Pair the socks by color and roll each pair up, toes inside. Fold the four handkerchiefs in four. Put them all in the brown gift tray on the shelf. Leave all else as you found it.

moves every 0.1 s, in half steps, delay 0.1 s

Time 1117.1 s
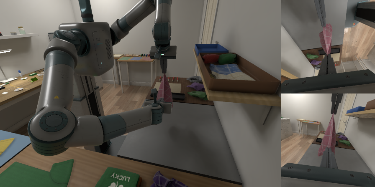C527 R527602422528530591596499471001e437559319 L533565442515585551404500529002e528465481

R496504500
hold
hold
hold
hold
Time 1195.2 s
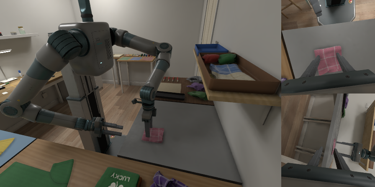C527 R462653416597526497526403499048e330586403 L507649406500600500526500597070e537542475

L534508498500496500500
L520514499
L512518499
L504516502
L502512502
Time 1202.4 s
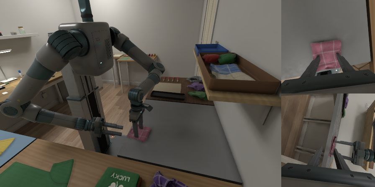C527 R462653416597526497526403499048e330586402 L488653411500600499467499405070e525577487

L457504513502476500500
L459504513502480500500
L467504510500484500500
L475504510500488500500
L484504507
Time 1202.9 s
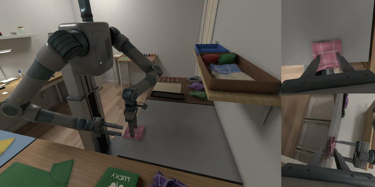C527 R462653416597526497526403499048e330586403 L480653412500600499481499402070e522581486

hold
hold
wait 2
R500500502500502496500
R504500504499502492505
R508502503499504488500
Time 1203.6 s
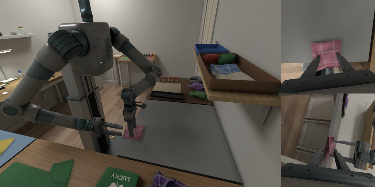C527 R462653416597525496525403499048e331587402 L479653413501600499483499402070e522582486

R510504503499504484500
R512504505499506484500e529528488
R516502505499506484500e531530486
R520500503499506486500e531530490
R526500500499506486500e532530494
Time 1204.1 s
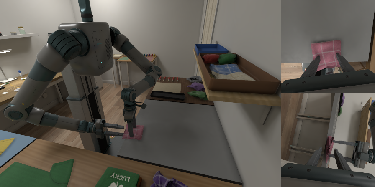C527 R465654416599514492514401499053e337593399 L479653413501600499483499402070e522582486

R528498500499506488500e530528500
R528498502499506490495e529526506
R524498500499504490500e523522508
R518498501499504492491e519518509
R510498499e510510505
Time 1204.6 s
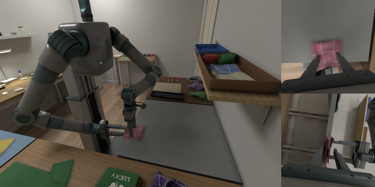C527 R471654416599505488505400499039e343598400 L479653413501600499483499402070e522582486

R504496502500500498490
R500494502
R498494502500500500491
R496494502
R494494502500500500492
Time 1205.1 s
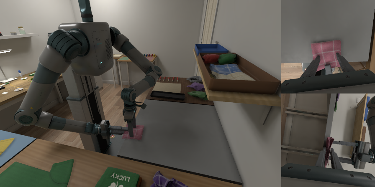C527 R472654416599503488503400499020e343598401 L479653413501600499483499402070e522582486

hold
R494496502
hold
R496498502500500500497
R498498500498500500497
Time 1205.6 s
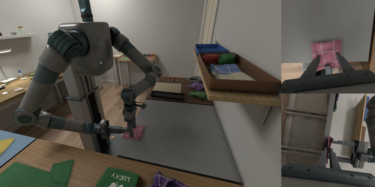C527 R471653416599503488503400499012e343598400 L479653413501600499483499402070e522582486

R498498500
hold
hold
hold
R498498502500500500495
hold
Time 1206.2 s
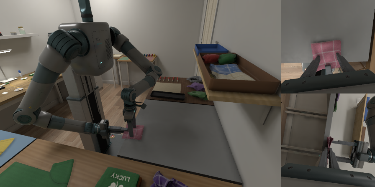C527 R471653416599504488504400500003e342598400 L479653413501600499483499402070e522582486

hold
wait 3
L496492504
L499478508
L507456516502502500500
L518440529500504500500
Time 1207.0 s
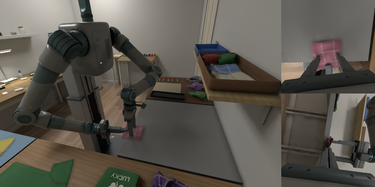C527 R471653416599504488504400500003e342598400 L479651413500600500483500402070e523580487

L532438548500508500500
L541444567500512500500
L548448579502514500500
L550452583502516502500
L552454582502518502500
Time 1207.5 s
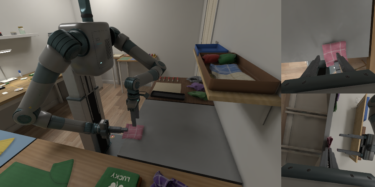C527 R471653416599504488504400500003e342597400 L487638426501600500475500403070e533573499

R500498502 L552456584502518502500
R502494504500498500500 L554460586502522500500
R506486506500492500500 L554464588502526500500e545448591
R515472509500484500500 L556468588500532500500
R523458512500476502500 L558470586500534500500
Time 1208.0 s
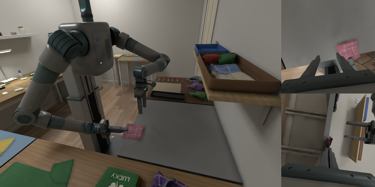C527 R471652416599504489504400500003e342597399 L498630442500600500461500408070e542566515

R531444518500470502500 L558472586502534500500
R533436520500464502500 L556472586502534500500
R537432519500462502500 L556472588502534500500
R539430517498460502500 L556472588500534500500
R543430513498462502500 L558472588500534500500e504440608
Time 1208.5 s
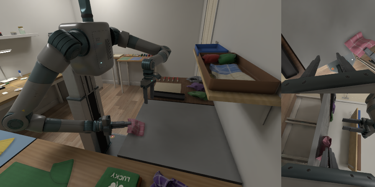C527 R479639420599506515506400500003e346593378 L512623463500600500436500423070e548552542

R543430511498462502500 L558472586500534500500
R545432509498462504500 L556472584502534500500
R545432507498460504500 L552472577502530500500
R547432507498460504500 L538478561500524500500
R546432505498462502500 L527486542500516500500
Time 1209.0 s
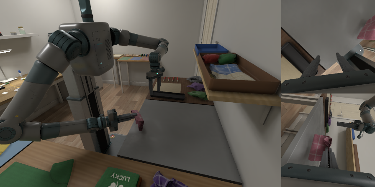C527 R488625422591509540508400503003e357590358 L524618480500600500420500440070e546542561

R548430505496464504500 L514492523
R550426502496468504500
R554422500494472506500
R556418500494476506500 L498498502500500500500
R558416500494478506500
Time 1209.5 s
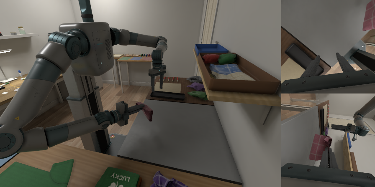C527 R500610423578513562510401508003e381580333 L528616485500600500416500445070e545539568

R560414500492480507500
R560414498492482507500e606436446
R556418498492486507500e593444459 L498500500
R536442501494490504500e562462475
R516468503
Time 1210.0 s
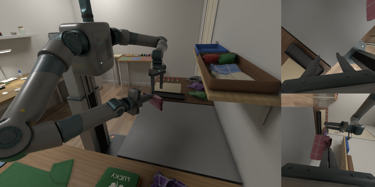C527 R515590422566521572514402515003e407565318 L528616485500600500416500446070e545539568

R502490502
hold
hold
hold
hold
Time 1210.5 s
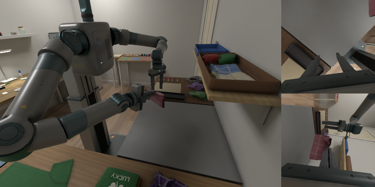C527 R516588422565522573514402516003e408564318 L527616485500600500416500446070e545539568

hold
R520468501496498504500 L500498502
R540438499493496509500 L500496502
R556414496489494511500 L502496502
R558410496489494509500
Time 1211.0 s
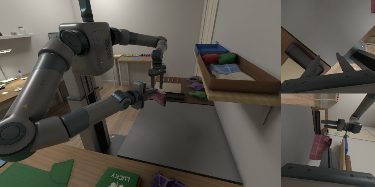C527 R520582422563526573517403519003e415563317 L528616485500600500416500446070e544539568

R556408494489496509500
R552408494489498509500e586464494
R550406492487502511500e588458496
R549406490487504511500
R547406491487506511500
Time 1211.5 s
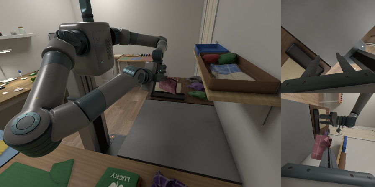C527 R532564420559536572523407527003e429556316 L528616485500600501416500446070e545539568

R545406491485508513500
R545406489485510513500
R545406489485512513500
R543408487485516515500
R543410487483520517500
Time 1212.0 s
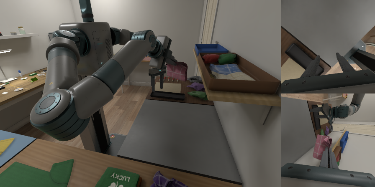C527 R543544417559549564534413536003e449544317 L528616485500600500416500446070e545539568

R543412485483524519500
R543414485483526519500
R541416483485528519500e579398536
R541422483485530519500
R539430483487532517500
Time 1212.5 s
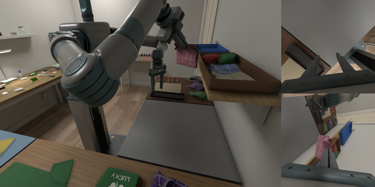C527 R554523413561566544554425537003e472520325 L528616486500600500416500446070e545539568

R535442485489534517500
R533454486491534515500
R531464486495536514500
R529470486495536514500
R529472484497536512500
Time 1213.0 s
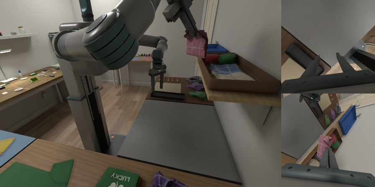C527 R562512410560576524572435526003e483504335 L528616486500600500416500446070e545539568

R529474486497536512500
R529476486497536512500
R529476486497536514500
R529474486497536512500
R525476486497534512500e523444546
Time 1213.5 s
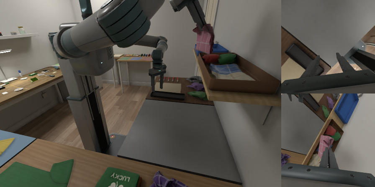C527 R569507406555583506583444505003e490493344 L528616486500600500416500446070e545539568

R521480488497528510500e513442539
R515484491497522508500e508452531
R510488493498514504500
L498498498500502500500
hold
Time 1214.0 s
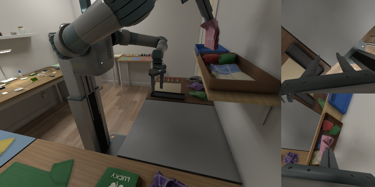C527 R574503405550587495586450492003e492485350 L528616486500600500416500446070e545539568

hold
hold
hold
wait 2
R496498498
R496498496 L496498498
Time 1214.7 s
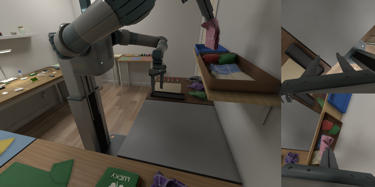C527 R574503404550587495586450491003e492484350 L528616486500600500416500446070e545539568

hold
hold
hold
hold
R504498500500502500500
R514500497
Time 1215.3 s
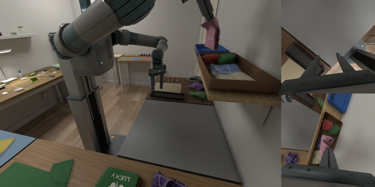C527 R574503404550587494586450491003e492484350 L528616485500600500416500446070e545539567

R530502494500504500500
R541504491500506500500
R551504488500508500500
R555504488
R555504488500506498500
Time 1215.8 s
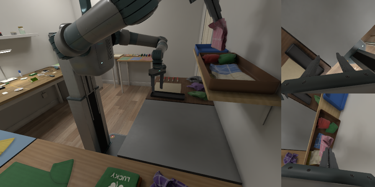C527 R584504402549587493586451487003e495484355 L528616485500600500416500446070e545539567

R555504488500506498500
R553506486500508498500
R551510488500508500500
R547518487500508500500
R541528489500506500500
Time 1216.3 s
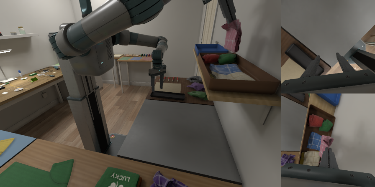C527 R595506400548587491586451483003e499484361 L528616485500600500416500446070e545539567

R535538487500506500500
R531544490500506502500
R529546490
R527546490502504504500
R520546493502504504500
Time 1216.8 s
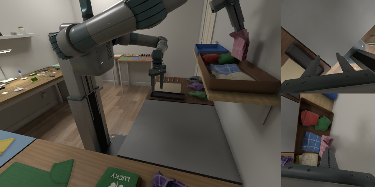C527 R604517397546588489586453479003e504489367 L528616485500600500416500446070e545539567

R510544495502504506500
R494542500503502508500
R480542501503500508500
R468542504503500510500
R462544505503500510500
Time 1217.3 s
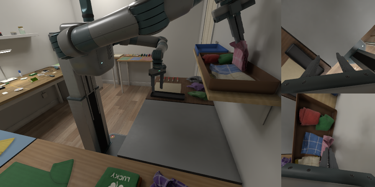C527 R604527397541591490588458477003e505494366 L528616485500600500416500446070e545539568

R458544507503500512500
R457544509503500512500
R457542509503500512500
R456544507503500510500
R456544507503500512500
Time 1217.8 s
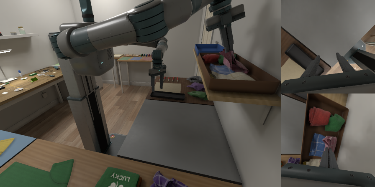C527 R595537399533594491591466477003e504499361 L528616485500600500416500446070e545539568

R456544507503500512500
R459542509505500512500
R461540509505500512500
R466530506503500512500
R474520504
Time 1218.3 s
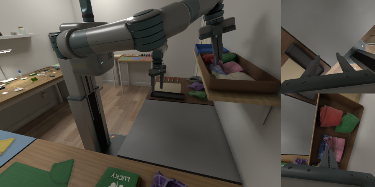C527 R587546401525597494594474476003e502504358 L528616485500600500416500446070e545539568

hold
R492504501
hold
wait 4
R494498500502500502510
R494496500502500504508
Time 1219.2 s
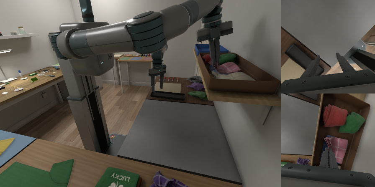C527 R585548401524597494594476476003e502505358 L528616485500600500416500446070e545539567

R490496501502500506500
R488494501503500508507
R486494503503500508500
R486494503503500508509
R486490503503500510500
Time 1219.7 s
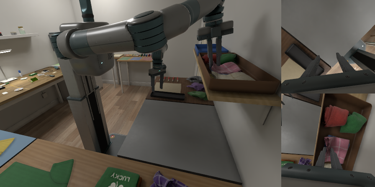C527 R583547402519598496595481476020e503505359 L528616485500600500416500446070e545539567

R484488503503500512500e507486516
R484482505503500512500e505474518
R486476503503500510500e503468516
R490468501
R496460498500500504504e503466518
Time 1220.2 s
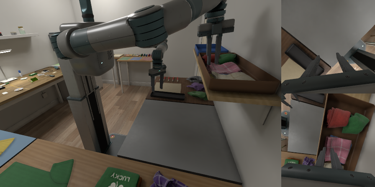C527 R581544402511599498596489475020e503499361 L528616485500600500416500446070e545539567

R500452498e503466520
R504444498500500500508e502460522
R504438498500500496500
R504434498497500492507
R504432498497500488500e493456509
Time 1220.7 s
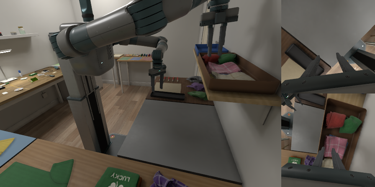C527 R582533402511599498596489475037e503490364 L528616485500600500416500446070e545539567

R502434498497500486503
R500444498497500486500
R498458498497500490500
R498476500
hold
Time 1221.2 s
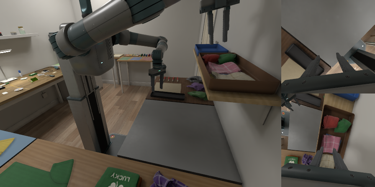C527 R583521402519598495595480476040e501483364 L528616485500600500416500446070e545539567

hold
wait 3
R496498498
hold
R496498496
hold
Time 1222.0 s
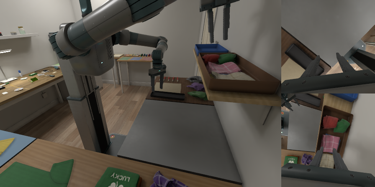C527 R583520402519598495595480476040e501483364 L528616485500600500416500446070e545539567

hold
hold
R488498499500500498503
R476496496500502498508
R453492489500502496500
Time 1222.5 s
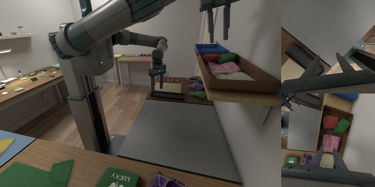C527 R582520402520598495595480476048e500483362 L528616485500600500416500446070e545539567

R435488485500504496508e460480451
R416488480500504496500e448476440 L498498498
R408490479498506496505
R406494477
R408502473500504496503
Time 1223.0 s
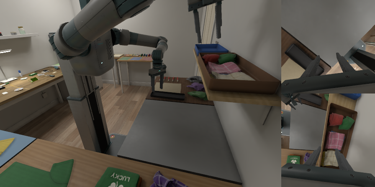C527 R567518398523597493593476473061e488480349 L528616485500600500416500446070e545539568

R412510468500502496500
R411520464500502496503
R413524460498502496500
R415528460498500496500
R415528460498500496500
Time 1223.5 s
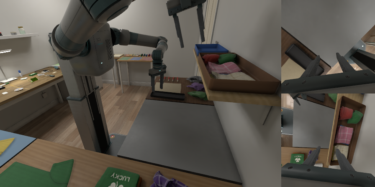C527 R548522390527596492592471472067e474483334 L528616485500600500416500446070e545539567

R417532462500500496504
R419538464500500496500
R423544465
R430554469500500498500e437532456
R434558471498500498500
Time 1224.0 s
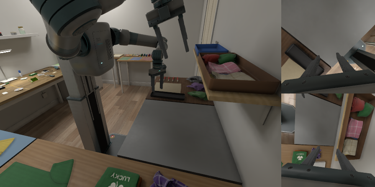C527 R530531382531595491590468472071e459490322 L528616485500600500416500446070e545539567

R438560474
R444554476498500498500
R457542483500500498500
R469528488
hold
